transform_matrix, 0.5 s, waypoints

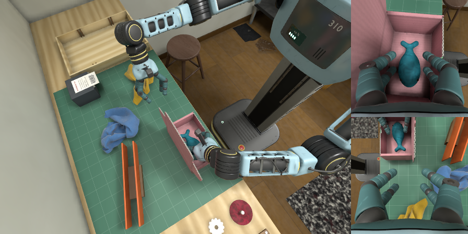R 605 -163 173, 0 50 -87, 100 0 -1, 48, tips 19 -32 131, 19 32 131, -19 32 131, -19 -32 131. L 553 47 59, 5 -61 -79, -100 -9 0, 52, tips 19 34 132, 19 -34 131, -19 -38 131, -19 39 131. Base. Camera 690 191 731, -17 -38 -91, -87 49 -4
right matrix: 0.005 1.000 -0.003 0.605 0.866 -0.003 0.500 -0.163 0.500 -0.005 -0.866 0.173; gripper: 0.048; thumb: 0.019 -0.032 0.131; index: 0.019 0.032 0.131; middle: -0.019 0.032 0.131; ring: -0.019 -0.032 0.131
left matrix: 0.068 -0.996 0.055 0.553 -0.788 -0.087 -0.610 0.047 0.612 -0.002 -0.790 0.059; gripper: 0.052; thumb: 0.019 0.034 0.132; index: 0.019 -0.034 0.131; middle: -0.019 -0.038 0.131; ring: -0.019 0.039 0.131
base: 0.000 0.000 0.000

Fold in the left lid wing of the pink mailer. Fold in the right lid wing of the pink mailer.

right matrix: 0.005 1.000 -0.004 0.604 0.866 -0.003 0.500 -0.163 0.500 -0.006 -0.866 0.173; gripper: 0.049; index: 0.019 0.033 0.131; middle: -0.019 0.033 0.131; ring: -0.019 -0.033 0.131
left matrix: 0.045 -0.999 0.027 0.546 -0.818 -0.053 -0.574 0.146 0.574 0.004 -0.819 0.130; gripper: 0.055; thumb: 0.019 0.036 0.131; index: 0.019 -0.036 0.131; middle: -0.019 -0.036 0.131; ring: -0.019 0.036 0.131
